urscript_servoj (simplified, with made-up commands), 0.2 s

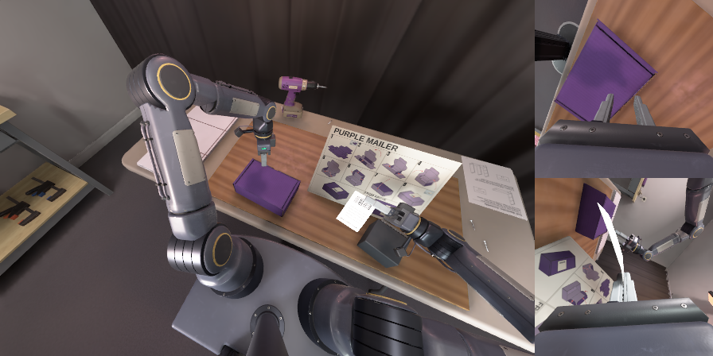R joints 82 62 61 116 22 50 -67, 395 -172 217, 25 97 0, -48 13 87, 0. L joints 13 37 15 96 -29 60 -44, 463 223 147, -14 -6 -99, 88 44 -15, 36. Torso joints 502. Base. Camera 36 26 761, 48 21 -85, 39 -92 0
right: servoj([1.4335, 1.0838, 1.0627, 2.0192, 0.3767, 0.8692, -1.1686])
right: rq_move(255)
left: servoj([0.2192, 0.6480, 0.2590, 1.6680, -0.5117, 1.0538, -0.7754])
left: rq_move(171)
set_torso([0.502])
set_base([0.000, 0.000, 0.0000])

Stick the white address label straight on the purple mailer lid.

right: servoj([1.2476, 1.1421, 1.0713, 1.9922, 0.4130, 0.7291, -1.1414])
left: servoj([0.2282, 0.5406, 0.2034, 1.8089, -0.4849, 0.9464, -0.5772])
set_base([0.000, 0.000, 0.0001])
